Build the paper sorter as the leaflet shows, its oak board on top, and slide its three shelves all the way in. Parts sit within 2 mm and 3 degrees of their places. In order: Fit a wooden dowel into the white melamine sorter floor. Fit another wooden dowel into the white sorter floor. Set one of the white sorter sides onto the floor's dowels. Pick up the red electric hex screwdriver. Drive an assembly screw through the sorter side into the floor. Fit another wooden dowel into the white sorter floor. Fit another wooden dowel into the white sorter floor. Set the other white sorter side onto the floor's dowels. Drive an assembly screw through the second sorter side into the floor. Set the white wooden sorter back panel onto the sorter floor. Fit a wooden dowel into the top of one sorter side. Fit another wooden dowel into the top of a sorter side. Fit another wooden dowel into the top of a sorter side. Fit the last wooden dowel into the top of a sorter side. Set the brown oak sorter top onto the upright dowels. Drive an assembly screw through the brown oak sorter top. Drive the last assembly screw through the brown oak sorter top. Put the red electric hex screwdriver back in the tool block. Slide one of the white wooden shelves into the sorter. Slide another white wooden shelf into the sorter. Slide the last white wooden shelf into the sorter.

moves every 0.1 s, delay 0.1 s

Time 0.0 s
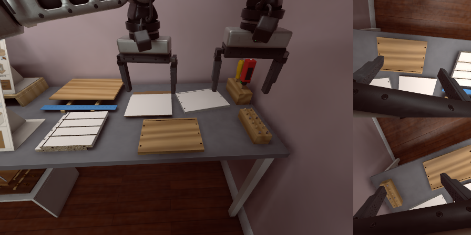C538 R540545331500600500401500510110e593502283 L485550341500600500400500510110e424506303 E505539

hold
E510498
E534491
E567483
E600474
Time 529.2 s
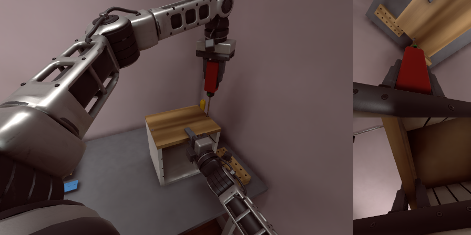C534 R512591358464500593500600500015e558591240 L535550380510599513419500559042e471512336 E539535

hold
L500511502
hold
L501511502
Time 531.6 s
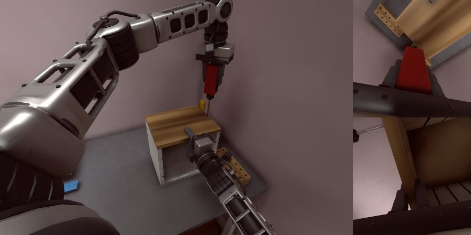C534 R512591358465500594500600500015e558591240 L535552380510599513418501557042e470514337 E539535

hold
L500509502
L500505502500504500500
L500498501500503500500
L500490499501502500500
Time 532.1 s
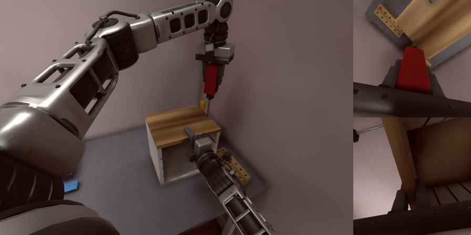C534 R512591358465500594500600500015e558591240 L535552380510599513418501557042e470514337 E539535

L500486498501501500500
L500483498501501500500
hold
L500499501
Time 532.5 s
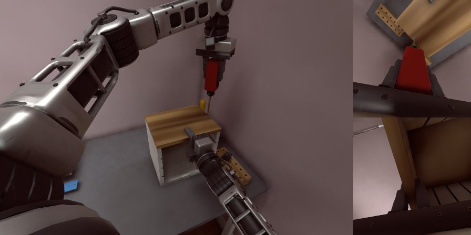C534 R512591358464500593500600500015e558591240 L535548380510599513418501558042e470512336 E539535

hold
hold
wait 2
L500500500
hold
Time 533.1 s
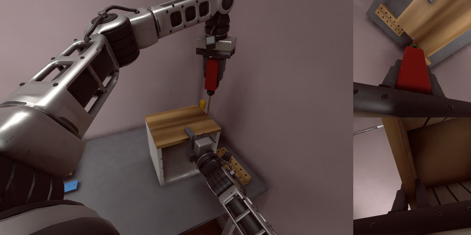C534 R511591358464500593500600500015e558591240 L535548380510599513418500557042e470512336 E539535

L500500500
hold
hold
hold
R500500500500500500500
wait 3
R500500500500500500530
hold
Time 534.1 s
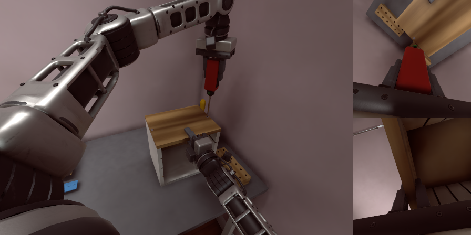C534 R511591358464500593500600500015e558591240 L535548380510599513418500557042e470512336 E539535

hold
hold
R501500498 L499497499
R503501493 L499493499
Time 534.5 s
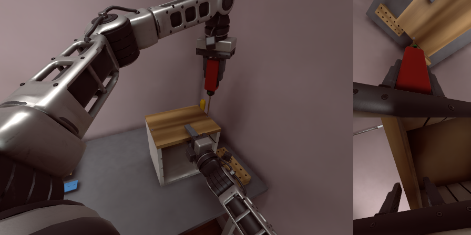C534 R512591358464500593500600500045e558591240 L535548380510599513418500557042e470512336 E539535

R506501485 L499488498
R509501475501499500500 L498485493
R512499469500499499500 L494483485
R513493468498501498500 L487481475
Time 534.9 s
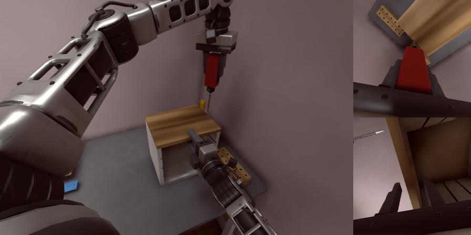C534 R515592350464500593501600500045e562594234 L534543378510599513418500557042e470510335 E539535

R513484470496502496500 L482480465
R515475473494502492500 L478478456e466491497
R520467474491502488500 L476477450e466491495
R526464469488503486500 L474476448e469492494
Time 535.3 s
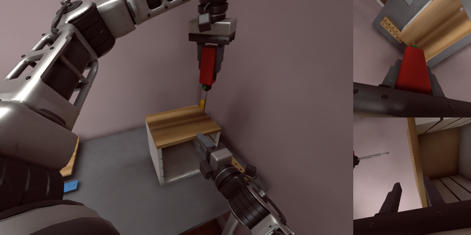C534 R521584337467510594509599493045e577592227 L526535362510598514418500557042e458507335 E539535

R532466464486503484500 L475477450e473489492
R536469461485502483500 L478479456e477485489
R539472460485501484500 L483483464e483487490
R540475458485500484500 L489488476e489491493
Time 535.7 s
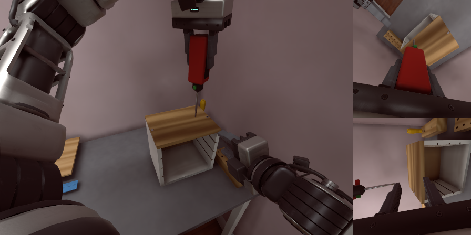C534 R535570321476536590531591472045e599572228 L516526342510598514418500557042e446502332 E539535

R542477457485500484500e532448478 L493493487e493494495
R543480457484500484500e528451472 L497497495
R544482456484499485500e522455466
R545484455484498485500
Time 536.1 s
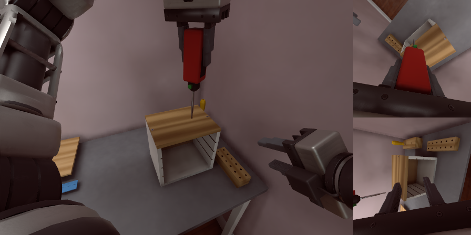C534 R553561302487559579549573453045e614550218 L513523337510599513418500557042e442500330 E539535

R546487454483498485500
R546489453483498486500
R547492453483497487500
R548496452482496487500 L500499499
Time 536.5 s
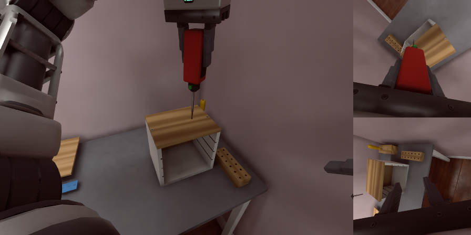C534 R572556282499578562564549440045e619536200 L513524337510599513418501557042e442500330 E539535

R548501452482496487500
R547508453482496488500
R542517457482496489500
R533527466483497491500
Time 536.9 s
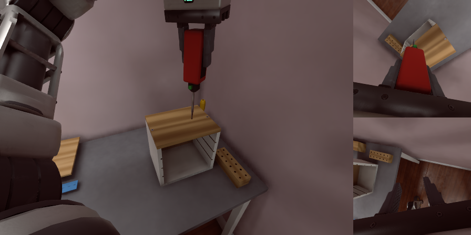C534 R592558262511591540574520435045e618532181 L513524337510599513418501557042e442500330 E539535

R523530477486498493500
R512524489491498495500
R505515496495499497500
R501507499497500498500
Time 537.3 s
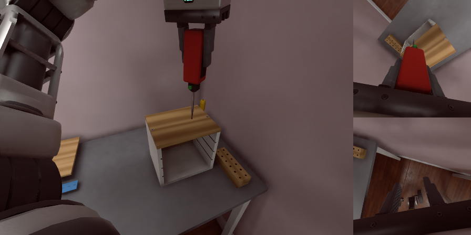C534 R599569253518595525577502436045e617534175 L513524337510599513418500557042e442500330 E539535

R500501500499500499500
hold
hold
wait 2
L500498500
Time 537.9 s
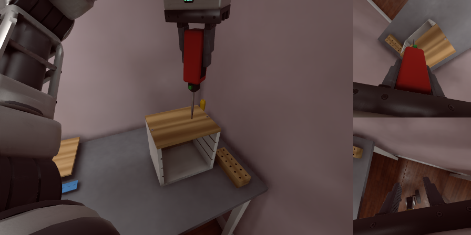C534 R600570253519595523577500436045e617535176 L513524337510599513418500557042e442500330 E539535

hold
hold
hold
B501500497
B505500486
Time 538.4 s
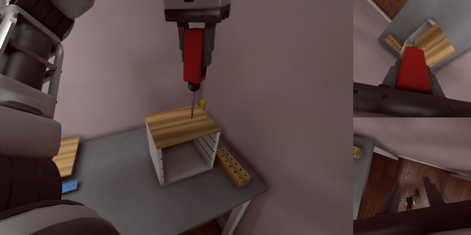C534 R600570253519595523577500436045e617535176 L513523337510599513418500557042e442500330 E539535

L501499500 B511500469
R501501499 L503499500 B517499453
B520499442
R501501499 B522499437
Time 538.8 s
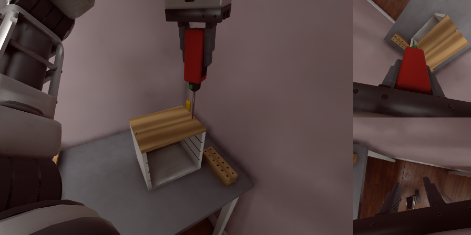C534 R600570253519595523577500436045e617535177 L514523337510599513418501557042e440500327 E539535

R500500499 L500499499 B521499438
B518499447
B513499461
B508500478
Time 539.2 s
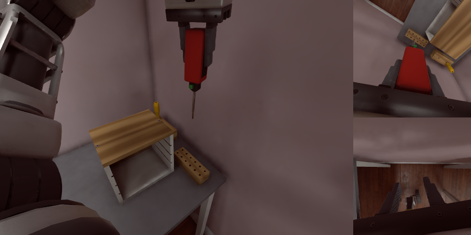C534 R600570253519595523577500436045e617535176 L514523337510599513418500557042e441499328 E539535

R499499500 L497499499
R499499501 L497499500
hold
R500500500
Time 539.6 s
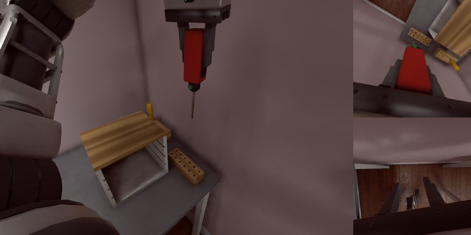C534 R600570253519595523577500436045e617535175 L513523337510599513418501557042e443500330 E539535

hold
hold
hold
hold
L504501496
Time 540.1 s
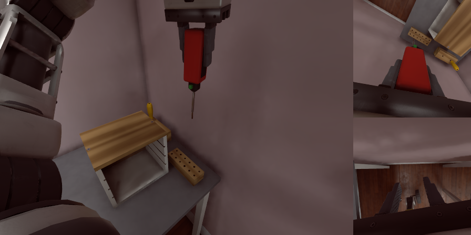C534 R600570253519595523577500436045e617535176 L513523337510599513418500557042e443500330 E539535

L508505494
L506517505500501500500
L500530520
L491539534500501500500
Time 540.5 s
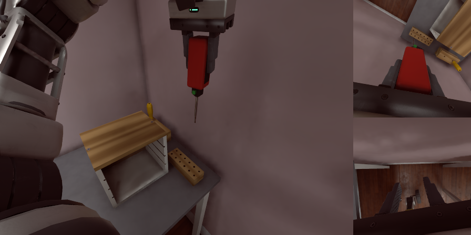C534 R600570253519595523577500436045e617535176 L516529339510599513419500558042e444501331 E539535

L485540542500501500500
L482539546500501500500
L481538547500501500500e485519501
L479537547500501500500e487516500
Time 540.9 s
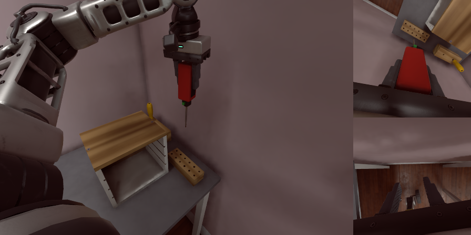C534 R600570253519595523577500436045e617535176 L510546357510599513419501559042e438511333 E539535

L478536547501501500500e491516501
L477536548501502500500e495515502
L477535548
L476534548500501500500
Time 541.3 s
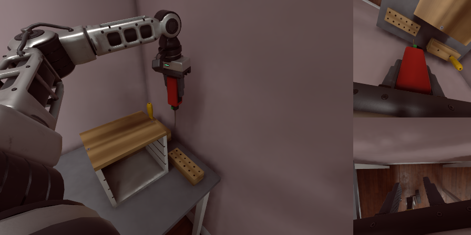C534 R600570253519595523577500436045e617535176 L501563377510599512421501561042e434518334 E539535

L475533548
L475533548501501500500
L475532547
L476528543501501500500
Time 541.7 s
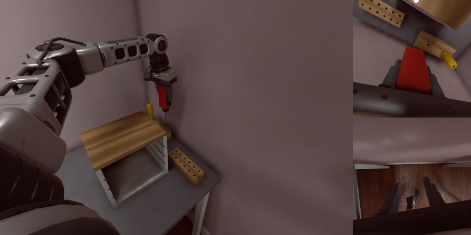C534 R600570253519595523577500436045e617535176 L490578398510599512422501562042e437524336 E539535

L479522536501501500500
L485514525501501500500
L491507515
L497502507
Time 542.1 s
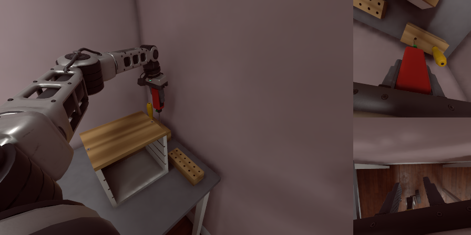C534 R600570253519595523577500436045e617535176 L482587412510599512422500563042e446530338 E539535

hold
hold
hold
L500501499501500499500
L499505498e492500498
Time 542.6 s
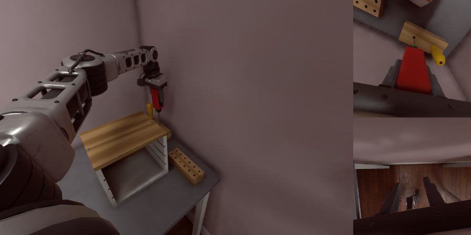C534 R600570253519595523577500436045e617535176 L481588413510599513422500563042e448531339 E539535

L499510498502500498500e489501498
L499512498503500497500e486501497
L499512498
L499510499501500499500
